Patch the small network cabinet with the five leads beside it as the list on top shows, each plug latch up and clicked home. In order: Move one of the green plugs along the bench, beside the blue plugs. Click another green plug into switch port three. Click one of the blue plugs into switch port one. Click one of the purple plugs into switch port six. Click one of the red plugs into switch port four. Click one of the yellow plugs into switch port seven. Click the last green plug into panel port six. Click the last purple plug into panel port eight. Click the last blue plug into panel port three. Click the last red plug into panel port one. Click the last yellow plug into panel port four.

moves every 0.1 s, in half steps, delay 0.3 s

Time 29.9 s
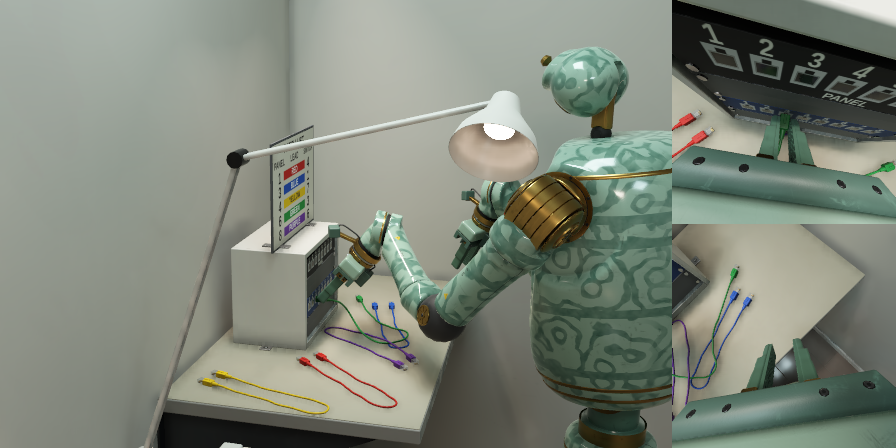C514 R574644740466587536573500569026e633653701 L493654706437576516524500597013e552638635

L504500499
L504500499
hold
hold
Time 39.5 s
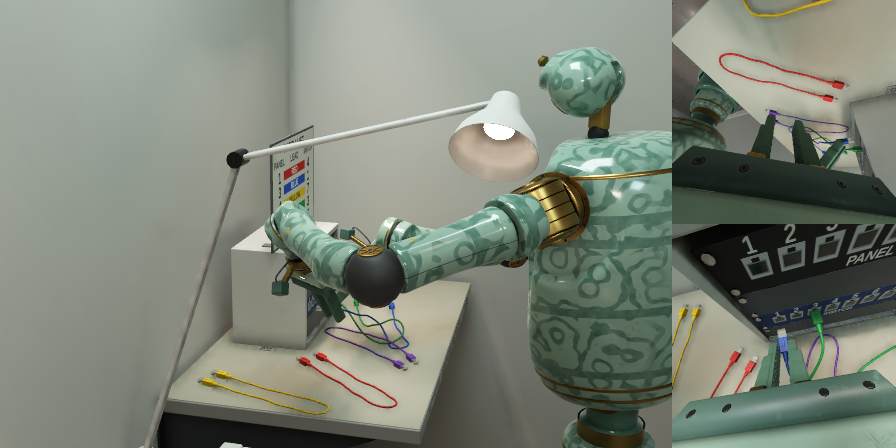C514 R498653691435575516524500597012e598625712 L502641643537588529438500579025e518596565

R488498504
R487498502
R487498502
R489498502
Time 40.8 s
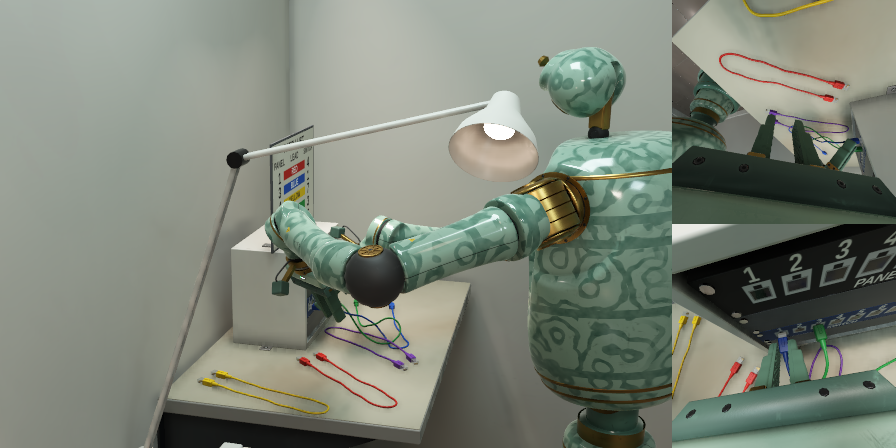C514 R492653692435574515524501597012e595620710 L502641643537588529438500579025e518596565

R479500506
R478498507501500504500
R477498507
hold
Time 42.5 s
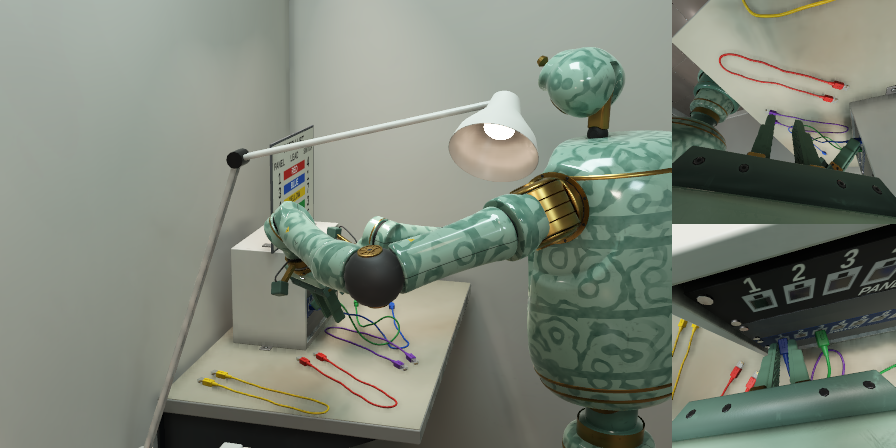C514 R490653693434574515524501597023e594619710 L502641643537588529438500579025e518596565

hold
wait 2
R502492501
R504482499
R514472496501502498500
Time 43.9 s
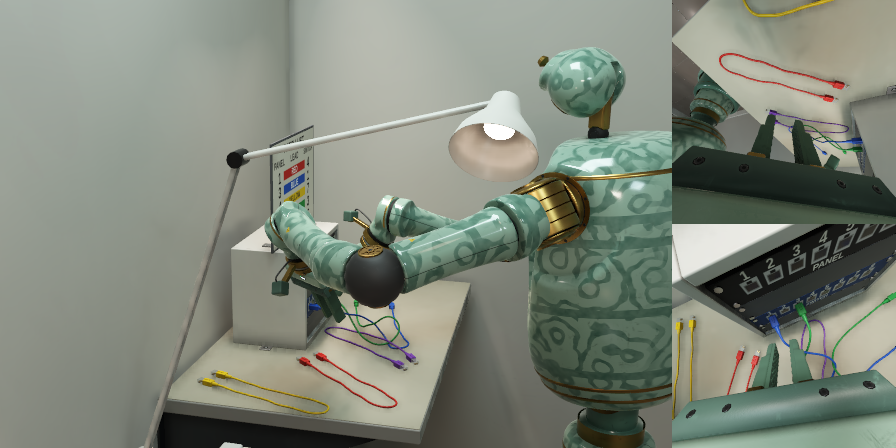C514 R507645689454585525552502586017e593620707 L502641643537588529438500579025e518596565

R566510480474558478505e495490503
R565510478471560480500e499488523
R563508477468560483503e498482548
R555508481470560488500e502474564
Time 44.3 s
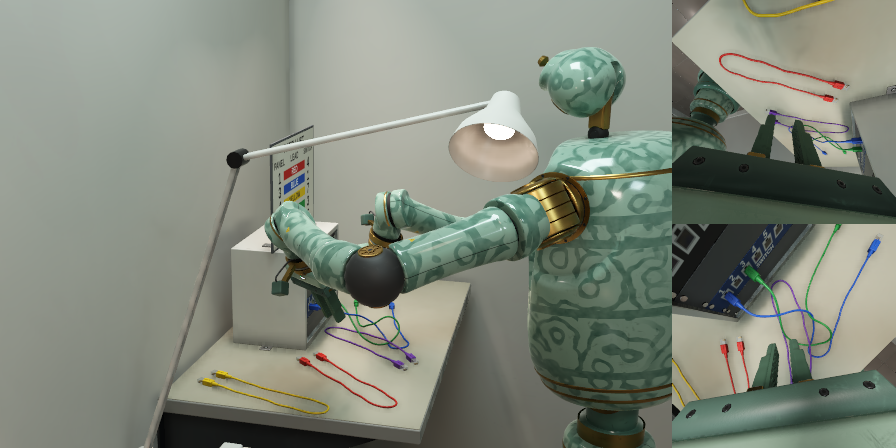C514 R521647685483596522583502555022e592617705 L502641643537588529438500579025e518596565

R544508483475562492500e504470563
R532508486482564496500e505480546
R519508487488566498500
R509508492494568500500
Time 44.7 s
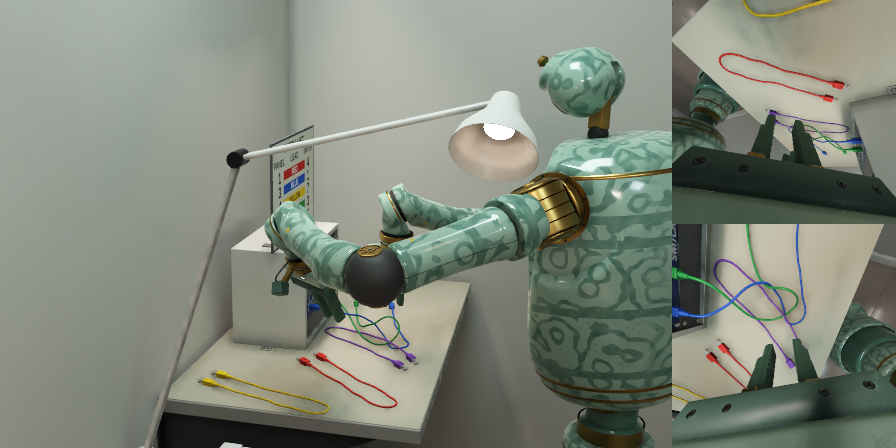C514 R533649681498600505599502512025e592613717 L502641643537588529438500579025e518596565

R504506495497568501500
R501506496498566499500
R501506498500566500500e498494499
R501508498500568500500
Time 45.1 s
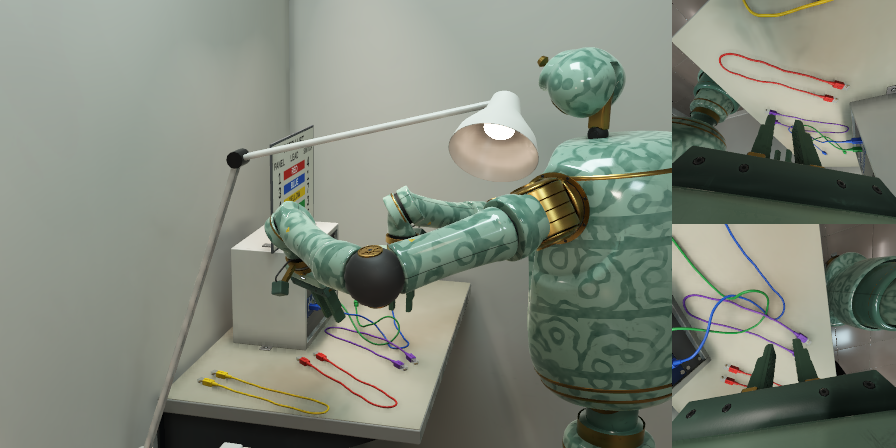C514 R536651679499600500592501462025e593611721 L502641643537588529438500579025e518596565

R501508496500568500500
R501506496500568500500
R501506496500568500500
R501506496501566498500
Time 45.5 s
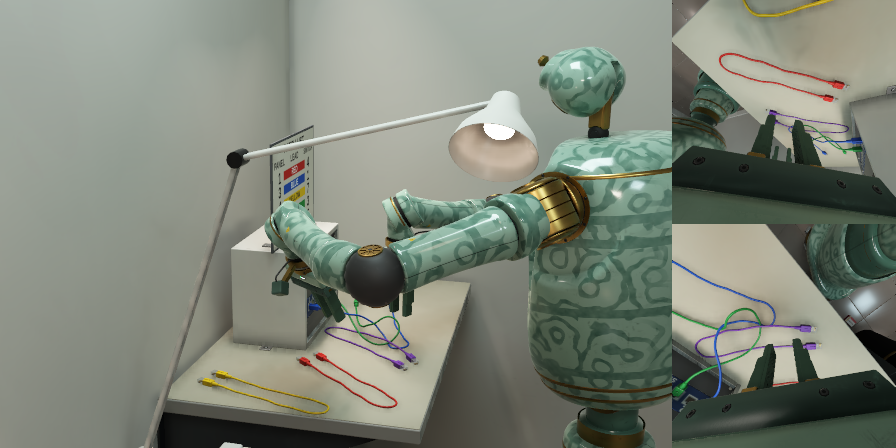C514 R536653678500600500561500421025e592609722 L502641643537588529438500579025e518596565

R503506499502564494500e494494494
R505506497502564488500
R507506498500562481500
R509506499498560476500
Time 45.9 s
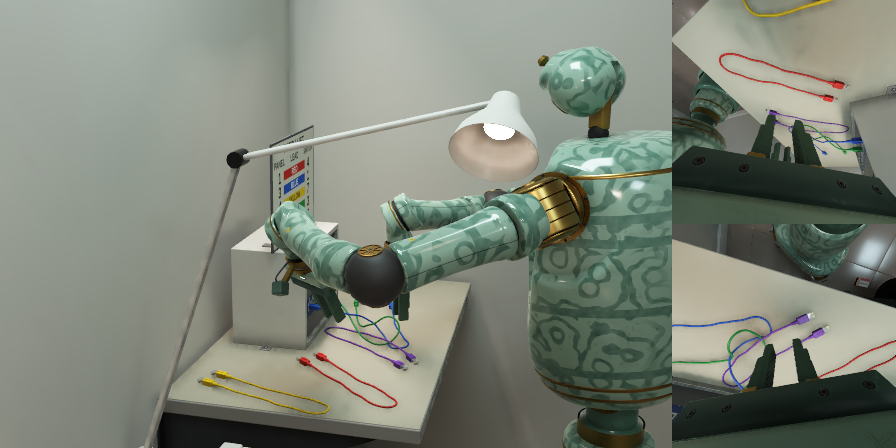C514 R536654677503600500514500401025e591607721 L502641643537588529438500579025e518596565

R510506497492560474500
R510504495488560473500
R508504496486560474500
R506504496485560476500
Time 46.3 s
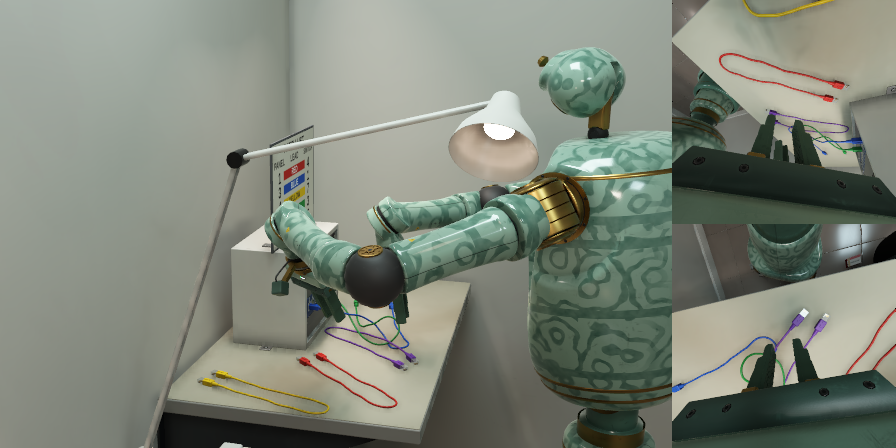C514 R537656677520598493467500406025e589603718 L502641643537588529438500579025e518596565

R504506493482560477500
R505508491479554482500
R503512491479548487500
R503518491484538490500
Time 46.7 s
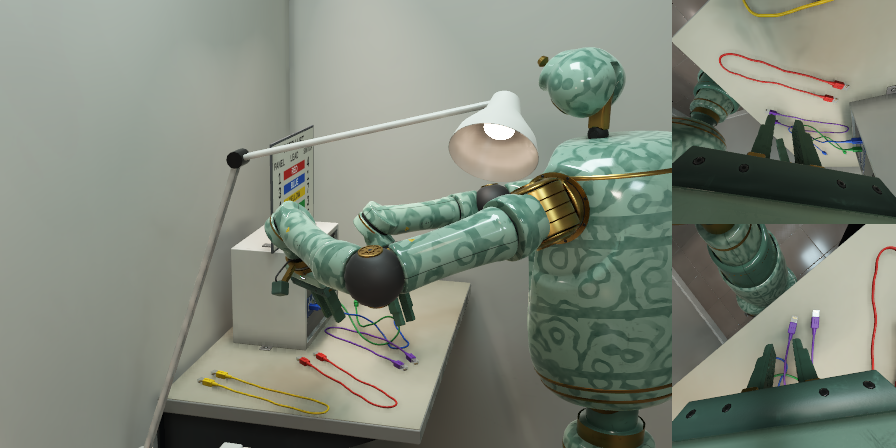C514 R538657676530590469428501431025e589603719 L502641643537588529438500579025e518596565

R503522491487526494500
R503520492492514497500
R503514497498506499500
R503508497
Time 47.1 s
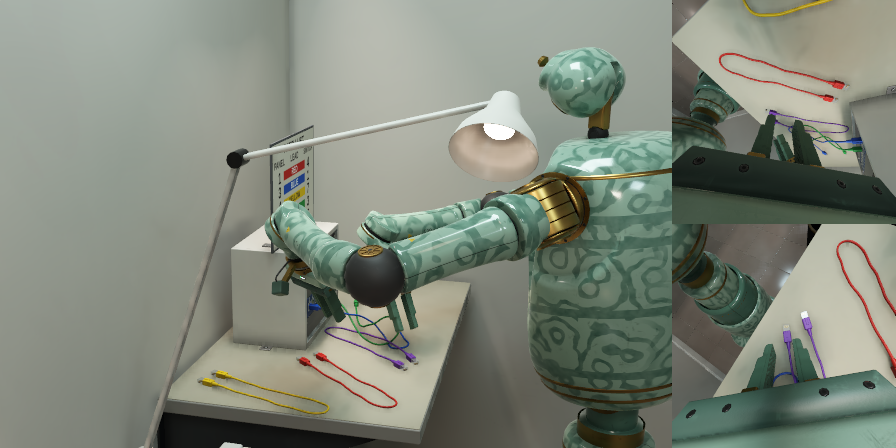C514 R539661673526582449411500455025e593610724 L502641643537588529438500579025e518596565

hold
hold
hold
R501506496502500501500
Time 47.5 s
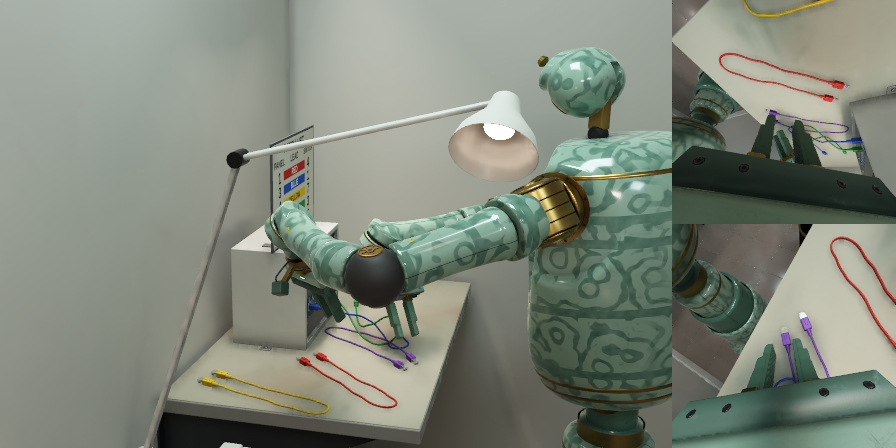C514 R539663673525582448409500458025e594611724 L502641643537588529438500579025e518596565

R503514491506500502500
R506524487507500504500
R507530485509500505500
R506528489
R504524495504500501500
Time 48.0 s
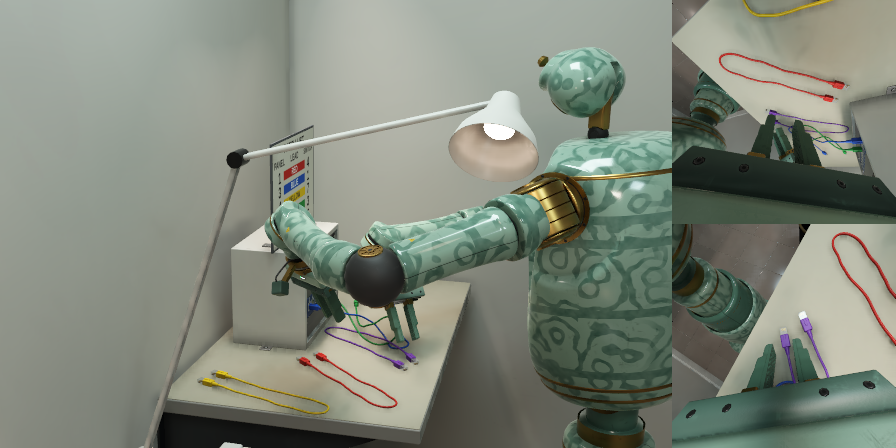C514 R540666671523584451409500458025e595613724 L502641643537588529438500579025e518596565

R503516499
R500510500
hold
hold
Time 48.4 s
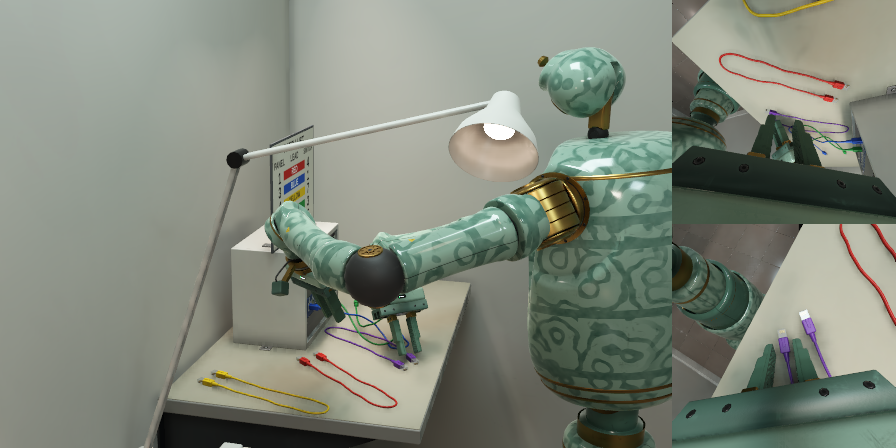C514 R541672670522586454409500458025e595615722 L502641643537588529438500579025e518596565

R503498499500500500475
hold
hold
hold
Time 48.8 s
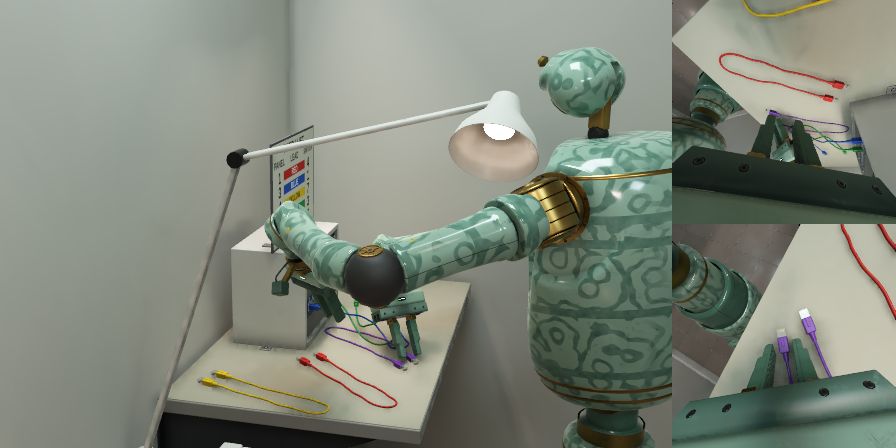C514 R541673670522586454409500458013e595615722 L502641643537588529438500579025e518596565

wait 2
R500490500
R500480500500498500500
R501472504501492503500
R502466507505482504500
R504466512509468505500
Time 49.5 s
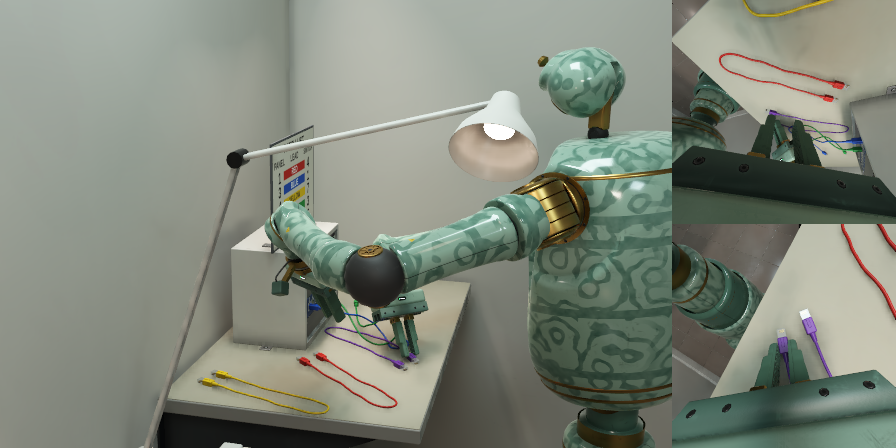C514 R541671670522586454409500457012e595614722 L502641643537588529438500579025e518596565

R505468516511456506500
R504474520512446508500
R502480526513438513500
R502482526511436517500e492490491
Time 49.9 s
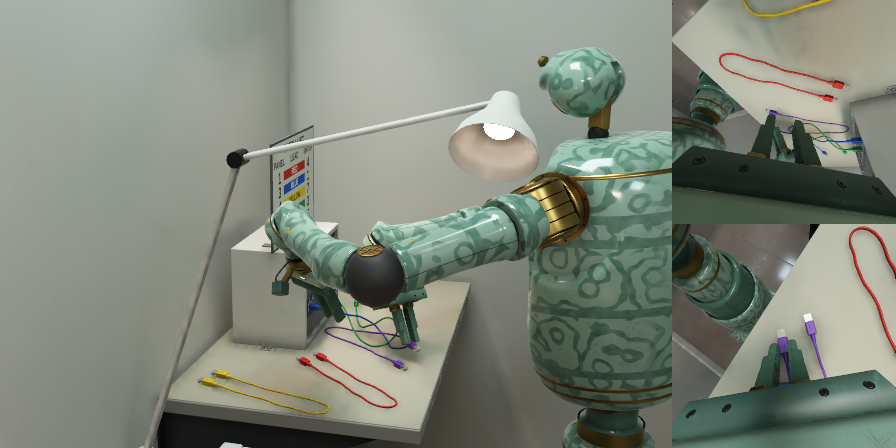C514 R541664672527589462419500441012e592608721 L502641643537588529438500579025e518596565

R502484524511436517500
R501484523509436518500
R499484523505436516500
R494484523502436513500
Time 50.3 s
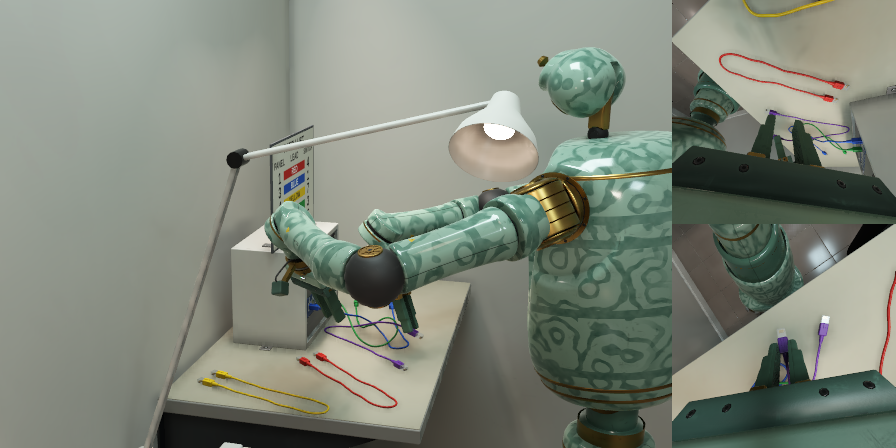C514 R541660677529594484454499411012e590605719 L502641643537588529438500579025e518596565

R489484526500436513500
R484484528499436508500
R477482530499434504500e498504493
R473482531499432502500e496504486
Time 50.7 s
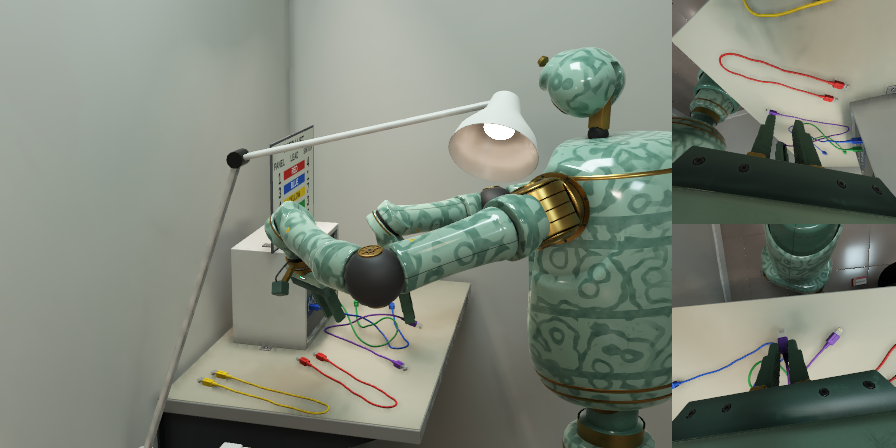C514 R540657682521598500503499400012e591605722 L502641643537588529438500579025e518596565

R472484533502434501500e496502486
R471484535500434500500e494492492
R470486532500434500500e494486498
R468484531500432500500
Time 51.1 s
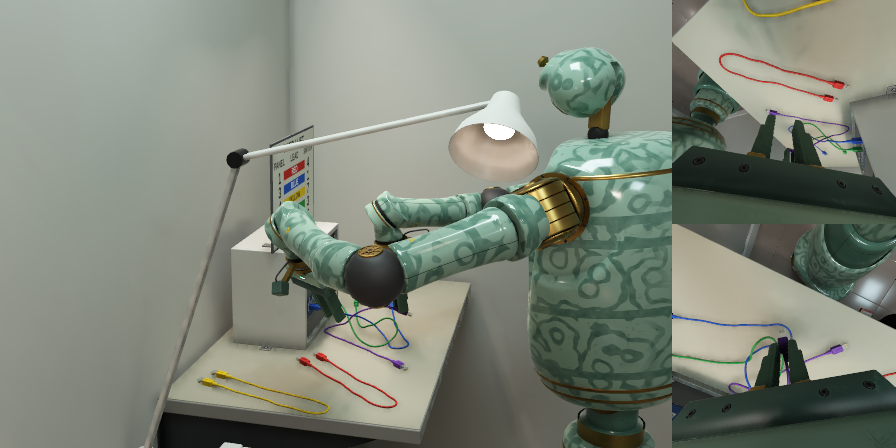C514 R535653689515599508552499415012e590605720 L502641643537588529438500579025e518596565

R470482532500432500500
R470482532500432500500
R470484532502432501500
R470486532504434499500
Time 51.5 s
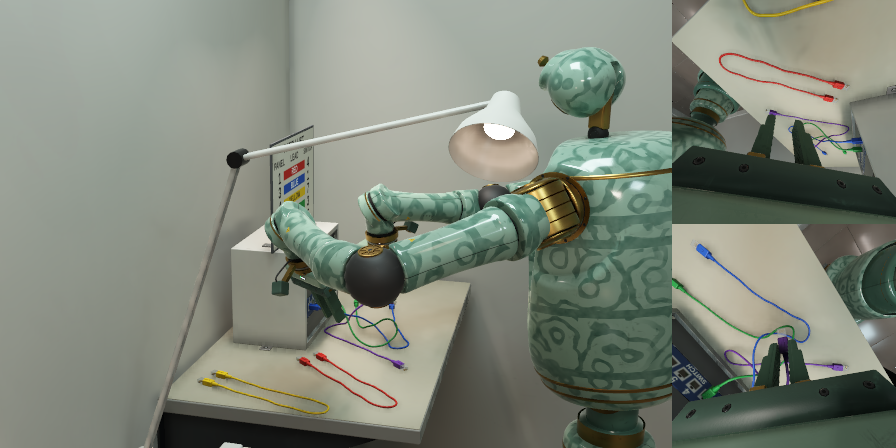C514 R528650697509599514587499451013e589603719 L502641643537588529438500579025e518596565

R473488531506434500500
R477492530510434501500
R480496533514434503500
R484498535517434506500
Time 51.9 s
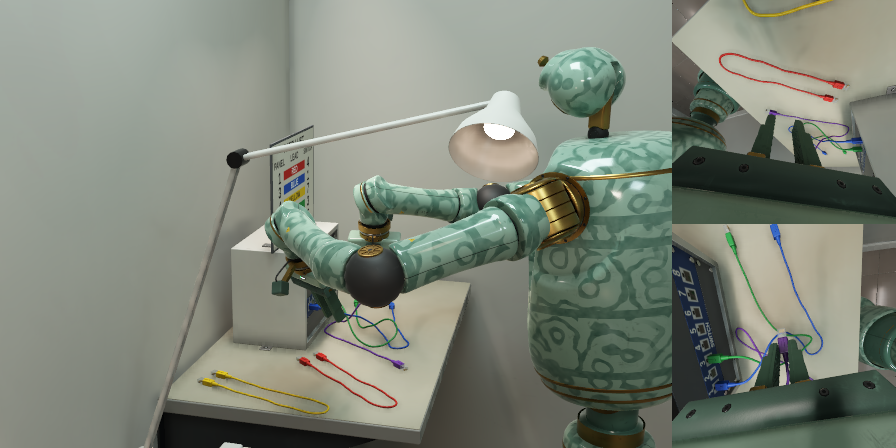C514 R521647704501598519600499500013e588603719 L502641643537588529438500579025e518596565

R485500531518436510500
R484502528519436513500e531530540
R485502526516436514500e535530541
R485502525514436515500
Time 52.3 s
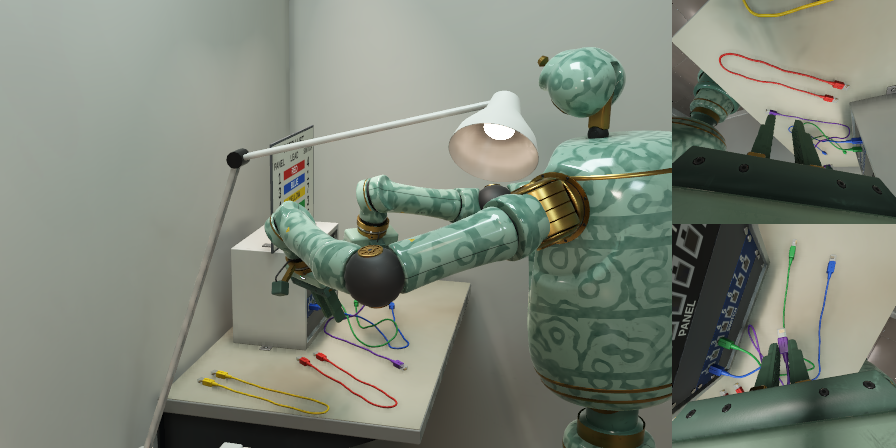C514 R517646711485595526587500549013e592606725 L502641643537588529438500579025e518596565

R483502524513438517500
R482510521509444518500
R479516518505454516500
R476524515504466512500
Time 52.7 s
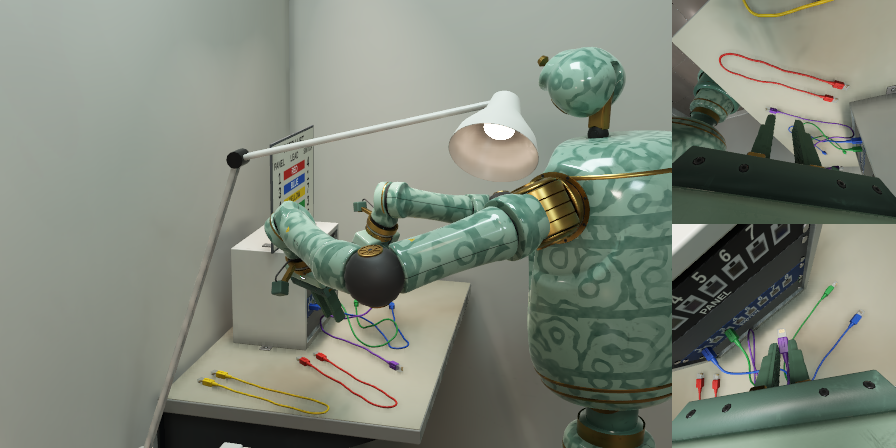C514 R513646717461589525554500584013e600611735 L502641643537588529438500579025e518596565

R475528513502478507500
R477524507
R482518504
R489510502500500500500
